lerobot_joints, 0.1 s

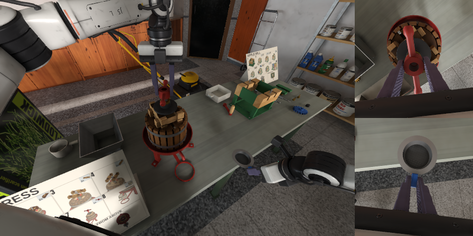R joints 73 61 -98 117 -123 54 36, 459 -216 104, 34 20 -92, 50 -87 0, 13. L joints 108 27 -96 70 -76 98 58, 552 181 360, 0 0 -100, 26 -97 0, 44. Torso joints 393. Base. Head 15 44. Camera 150 21 636, 69 19 -70, 26 -97 0
{"right_j1.pos": 72.7, "right_j2.pos": 61.0, "right_j3.pos": -98.5, "right_j4.pos": 117.0, "right_j5.pos": -122.8, "right_j6.pos": 53.6, "right_j7.pos": 36.1, "right_grip.pos": 10, "left_j1.pos": 108.0, "left_j2.pos": 27.5, "left_j3.pos": -95.9, "left_j4.pos": 70.1, "left_j5.pos": -76.0, "left_j6.pos": 97.9, "left_j7.pos": 57.7, "left_grip.pos": 34, "t1.pos": 393.4, "forward.pos": 0.0, "left.pos": 0.0, "turn_left.pos": 0.0, "pan.pos": 15.0, "tilt.pos": 44.1}

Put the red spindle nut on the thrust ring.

{"right_j1.pos": 72.7, "right_j2.pos": 61.1, "right_j3.pos": -98.5, "right_j4.pos": 117.1, "right_j5.pos": -122.9, "right_j6.pos": 53.6, "right_j7.pos": 36.1, "right_grip.pos": 0, "left_j1.pos": 107.6, "left_j2.pos": 27.5, "left_j3.pos": -95.7, "left_j4.pos": 70.1, "left_j5.pos": -76.3, "left_j6.pos": 97.9, "left_j7.pos": 53.9, "left_grip.pos": 26, "t1.pos": 393.5, "forward.pos": -0.1, "left.pos": 0.0, "turn_left.pos": 0.0, "pan.pos": 15.0, "tilt.pos": 44.1}
